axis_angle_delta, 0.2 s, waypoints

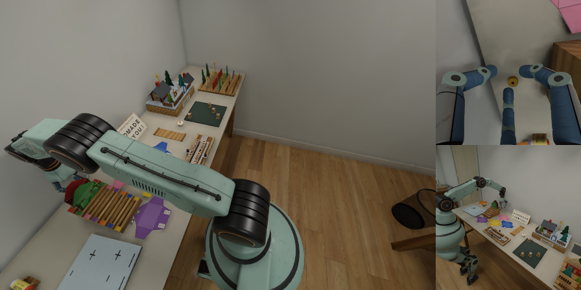R 667 -5 70, 5 0 -100, -79 61 -5, 37, tips 0 -27 147, 23 13 146, -23 13 146. Base. Head -73 51. Camera -6 137 728, 18 -61 -77, -96 -29 0

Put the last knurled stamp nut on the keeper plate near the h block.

position: 0.0 2.7 -1.2; rotation: 0.69 -0.68 -0.26 0.3; thumb: 0.0 0.0 0.0; index: 0.1 0.1 0.0; middle: 0.0 0.0 0.0
base: 0.0 0.0 0.0
head: 0.1 0.0
